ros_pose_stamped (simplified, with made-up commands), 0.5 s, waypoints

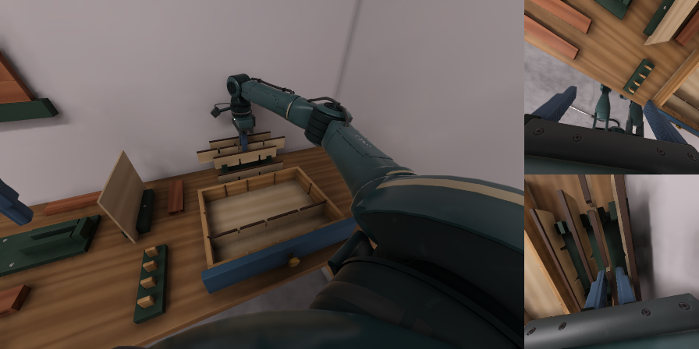R 598 -368 112, 1 0 -100, 95 -31 1, 16. L 387 149 271, 0 0 -100, 0 -100 0, 110. Base. Camera 96 -54 439, 61 -49 -62, -63 -78 0
right_pose: {position: {x: 0.5981, y: -0.3682, z: 0.1118}, orientation: {x: 0.809, y: 0.588, z: 0.003, w: 0.002}}
right_gripper: {position: 0.0164}
left_pose: {position: {x: 0.3869, y: 0.1491, z: 0.2712}, orientation: {x: 1.000, y: 0.000, z: 0.000, w: 0.000}}
left_gripper: {position: 0.1100}
base: {forward: 0.0000, left: 0.0000, turn_left: 0.000}

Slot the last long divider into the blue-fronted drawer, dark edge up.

right_pose: {position: {x: 0.5983, y: -0.3683, z: 0.1066}, orientation: {x: 0.809, y: 0.588, z: -0.001, w: 0.003}}
right_gripper: {position: 0.0004}
left_pose: {position: {x: 0.3869, y: 0.1491, z: 0.2711}, orientation: {x: 1.000, y: 0.000, z: 0.000, w: 0.000}}
base: {forward: -0.0001, left: 0.0001, turn_left: 0.000}
